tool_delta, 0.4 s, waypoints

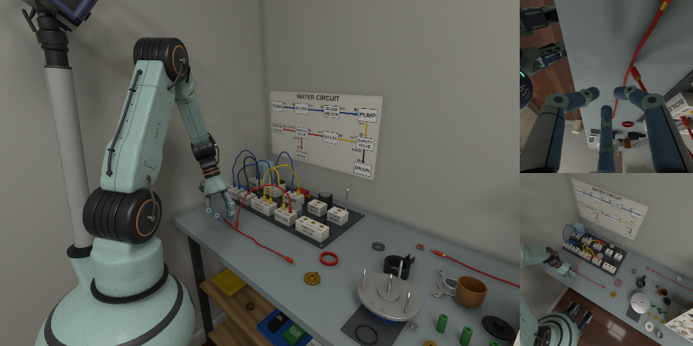R -147 501 845, 26 92 -28, 92 -14 37, 25, tips 0 -20 146, 18 10 147, -18 10 147. Base. Camera 590, -2 38 93, 100 5 0

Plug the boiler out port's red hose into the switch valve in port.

R548509526488506537501t500500500i500500500m500500500 B500500500
